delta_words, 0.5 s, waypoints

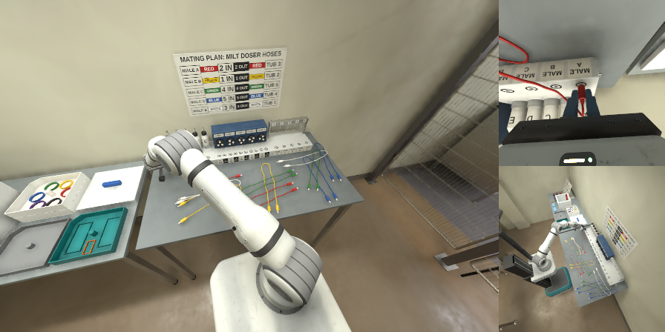R -452 670 666, -15 70 70, -98 0 -21, 13. Base. Head -17 47. Camera 748, 0 73 68, 100 0 0

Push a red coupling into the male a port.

R right 1 down 8 near 1 tipnear 1 close 13 B500500500 E500499
